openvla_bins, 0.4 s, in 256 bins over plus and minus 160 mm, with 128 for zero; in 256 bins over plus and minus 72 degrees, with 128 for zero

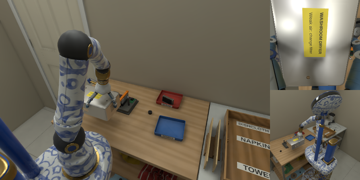R -190 65 973, -13 73 67, 81 -32 50, 142, tips 0 -96 136, 79 52 137, -70 41 144. Base. Camera 828, -5 -80 -60

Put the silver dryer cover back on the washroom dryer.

145 100 143 128 129 128 255 128 128 128 128 128 128 128 128 128 128 128 128
